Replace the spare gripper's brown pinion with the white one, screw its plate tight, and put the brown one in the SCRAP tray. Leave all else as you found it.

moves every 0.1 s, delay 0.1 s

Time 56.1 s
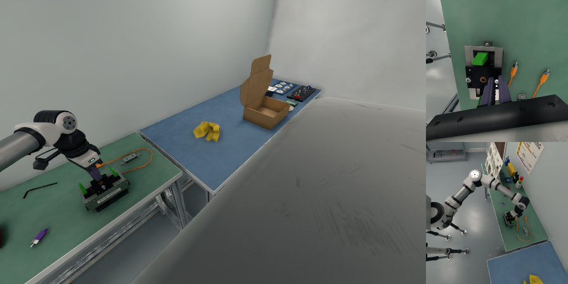C539 R395617338500600500410500544015e400556247

hold
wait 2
R500500500500524500500
R500500500500547500500
R500500500500560500500
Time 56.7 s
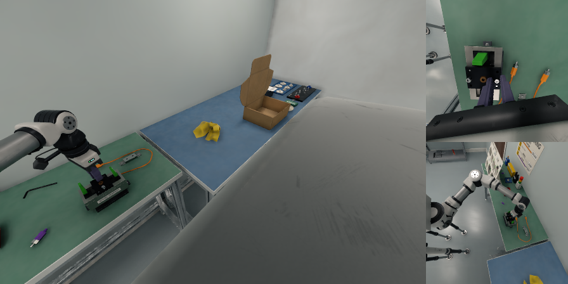C539 R395617338500600500415500552016e400556247

R500500500500560500500
R500500500500561500500
R500501500500561500500
R500500500500561500500
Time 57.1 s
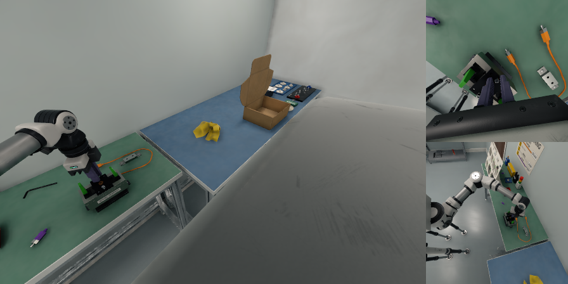C539 R395617338500600500491500600016e399561247

R500500500500560500500
R500500500500560500500
R500500500500560500500
R500500501500561500500
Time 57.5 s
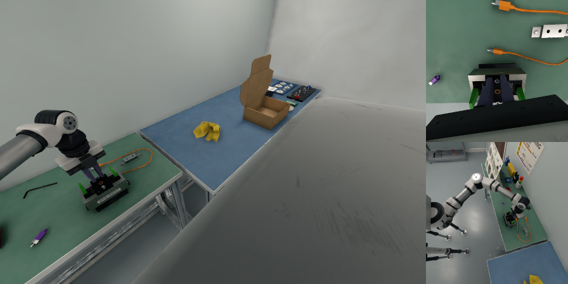C539 R395617338500600500568500573016e398564247

R500500500500561500500e498511500
R500500500500561499500
R500500500500560499500
R500501500500560500500
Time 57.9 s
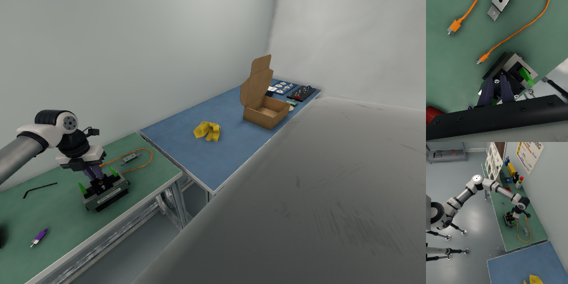C539 R395617338500600500600500509016e398567248

R500500500500561500500
R500500500500561500500
R500500500500561500500
R500500500500560500500
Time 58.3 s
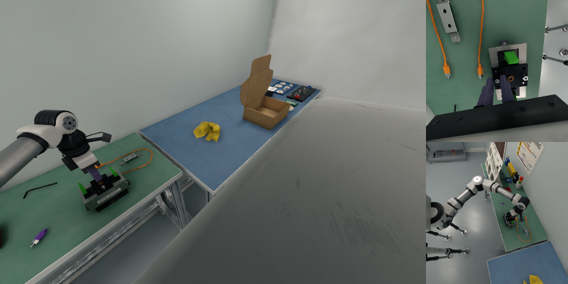C539 R395617338500600500566500425016e397570248

R500500500500560500500
R500500500500561500500
R500500500500561500500
R500500500500561500500
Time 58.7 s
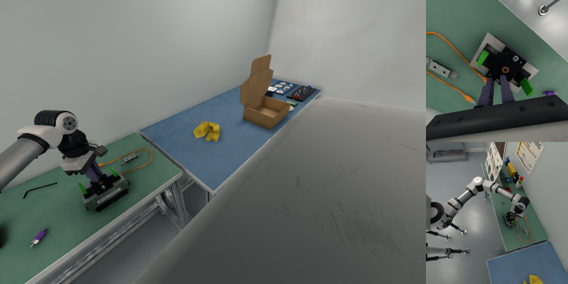C539 R395617338500600500488500401016e397572248

R500500500500560500500
R500500500500561500500
R500500500500557500500
R500500500500537500500e500504502
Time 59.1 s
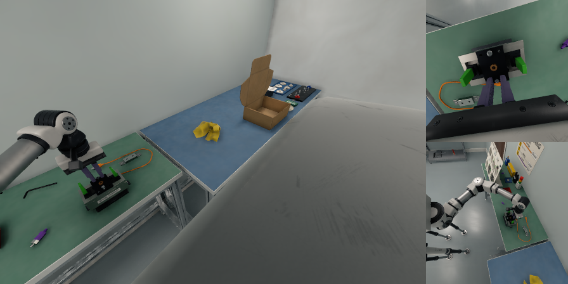C539 R395617338500600500418500443016e397573248

R500500500500515500500
R500500500500503500500
R500499500500500500484
R500500500
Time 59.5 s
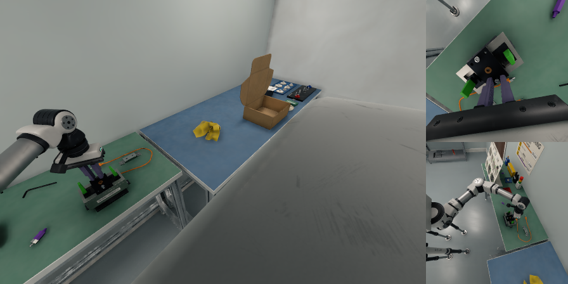C539 R395616338500600500407501463016e397573248

hold
hold
hold
hold
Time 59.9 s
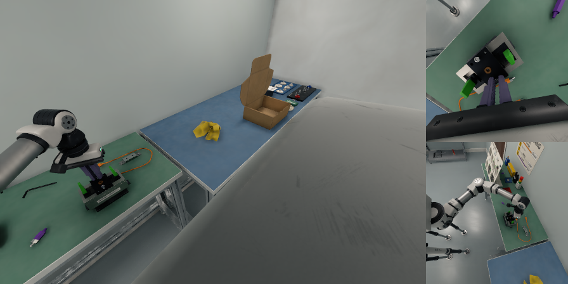C539 R395616338500600500407501462009e397573248

R500500500500496500500
R500500500500477500500
R500500500500455500500
R500500500500443500500
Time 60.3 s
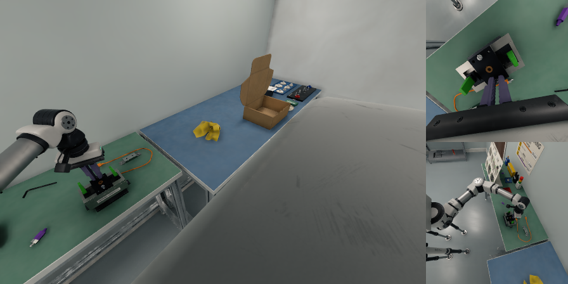C539 R395616338500600500417501445009e397573248

R500500500499440500500e500498501
R500500500499440500500
R500500500500439500500
R500500500500439501500
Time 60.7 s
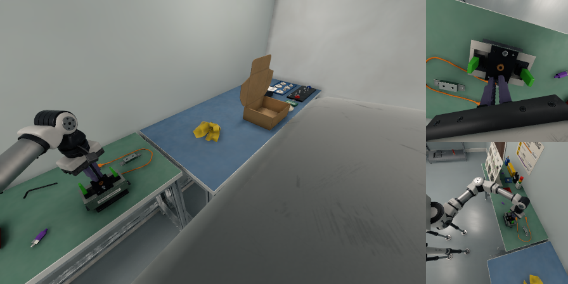C539 R395617338500600500494500400009e397572248

R500500500500439500500
R500500500500440500500
R500500500500440500500
R500500500500439500500e500498500
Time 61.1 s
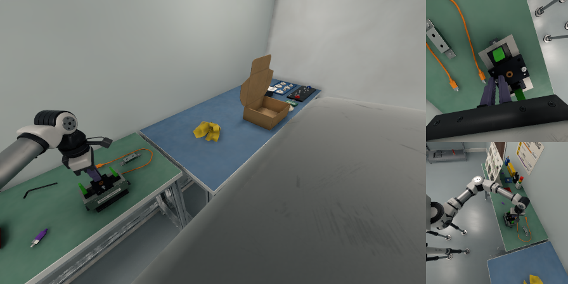C539 R395617338500600500562500422009e397570248

R500500500500439500500
R500500500500439500500
R500500500500440500500
R500500500500440500500
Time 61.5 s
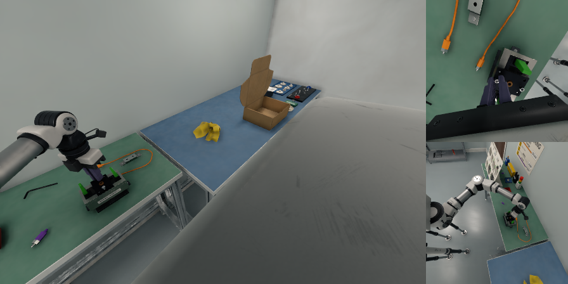C539 R395617338500600500600500495009e397569248

R500500500500439500500
R500500500500439500500
R500500500500439500500
R500500500500440500500
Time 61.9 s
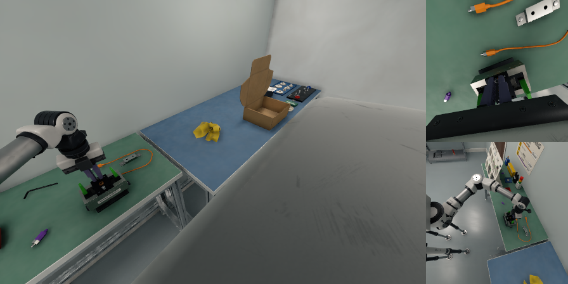C539 R395617338500600500563500578009e398565247

R500500500499440500500
R500500500499440500500
R500500500500439500500e502493501
R500500500500439501500
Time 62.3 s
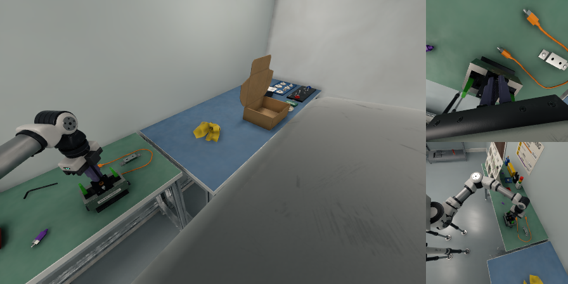C539 R395617338500600500496500600009e399562247

R500500500500439500500
R500500500500440500500
R500500500500443500510
R500500500499463500507
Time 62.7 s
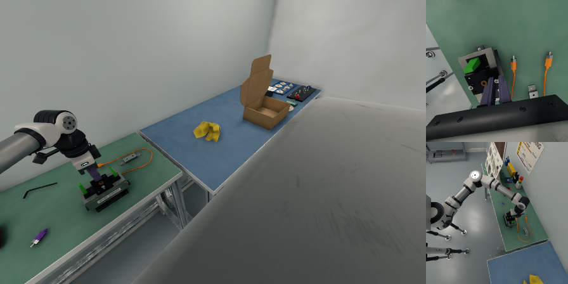C539 R395617338500600500417500556009e400556247

R500500500499484500500
hold
R500500500500500500500
hold
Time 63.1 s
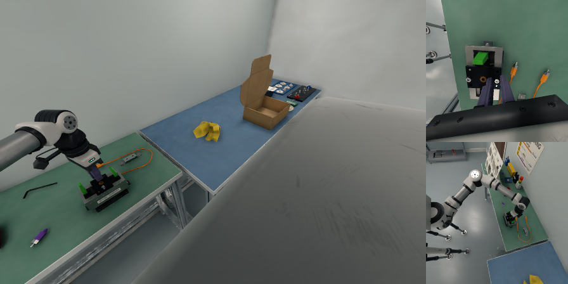C539 R395617338500600500410500544016e400555248

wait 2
R500500500500523500500
R500500500500547500500
R500500500500560500500
R499500500500560500500
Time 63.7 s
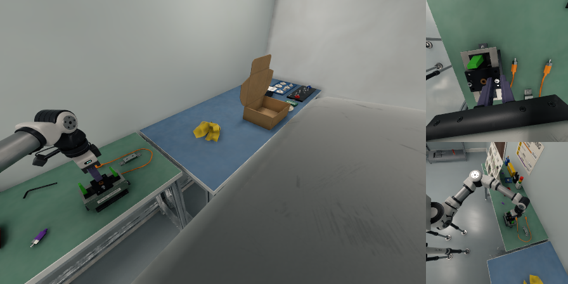C539 R395617338500600500435500576016e400558247

R500500500500560500500e496515500
R500500500500561500500
R500501500500561500500
R500500500500561500500
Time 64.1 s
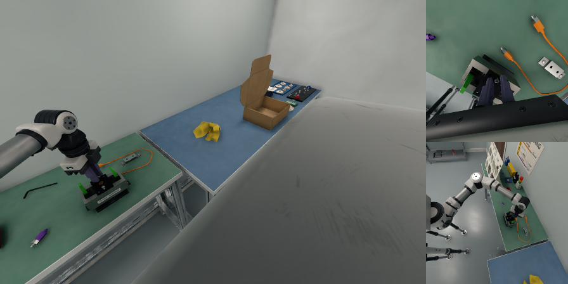C539 R395617338500600500512500599016e398563247

R500500500500561500500
R500500500500561500500
R500501500500560500500
R500500500500560500500
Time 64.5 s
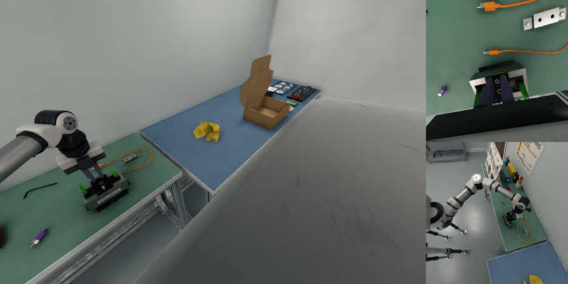C539 R395617338500600500576500565016e398565247

R500500500500561500500
R500500500500561500500
R500500500500561500500
R500500500500560500500
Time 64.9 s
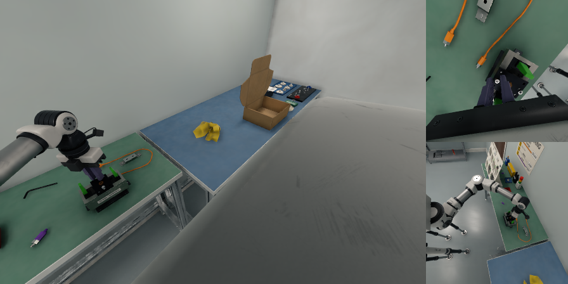C539 R395617338500600500597500477016e397569247

R500500500500560500500
R500500500499561500500
R500500500499561500500e499509503
R500500500500561500500
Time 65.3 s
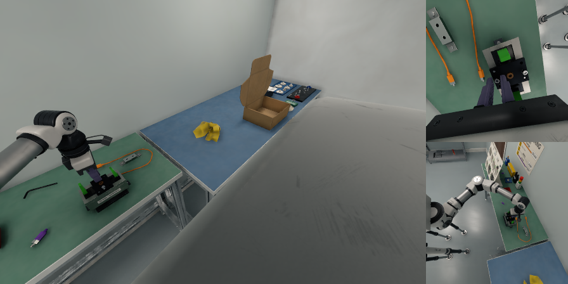C539 R395617338500600500548500412016e397571248

R500500500500560500500
R500500500500560500500
R500500501500561500500
R500500500500561500500
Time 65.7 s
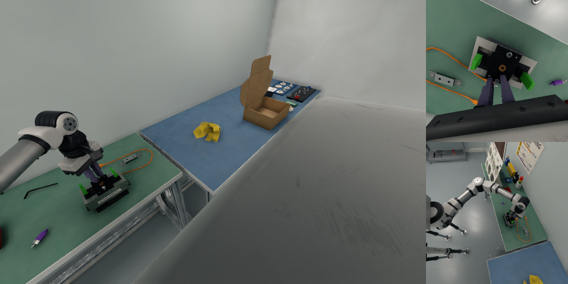C539 R395617338500600500467500405016e397574248

R500500500500561500500
R500500500500557500500
R500500500500537500500
R500500500500515500500
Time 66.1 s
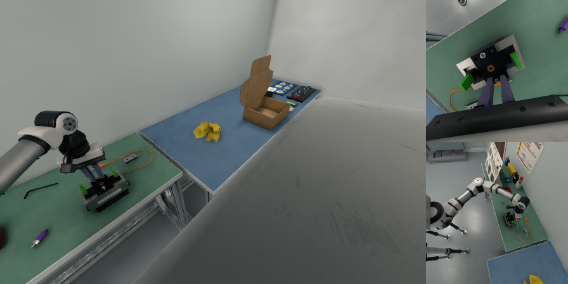C539 R395617338500600500409500458016e397574248

hold
R500500500500500500484
hold
hold
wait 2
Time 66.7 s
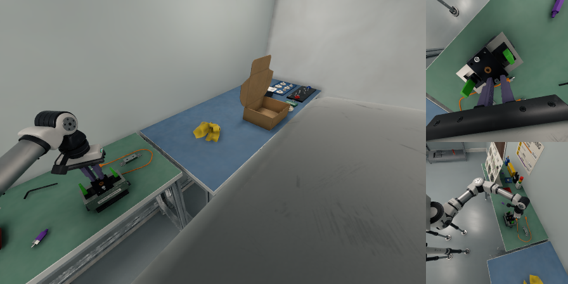C539 R395617338500600500407500463012e397574248

hold
R500500500500496500500
R500500500500477500500
R500500500500455500500e500501500
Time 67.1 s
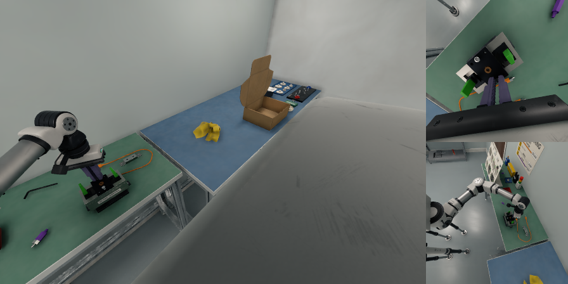C539 R395617338500600500409500459009e397574248

R500500500500442500500
R500500500500440500500
R500500500500440500500
R500500500500440500500
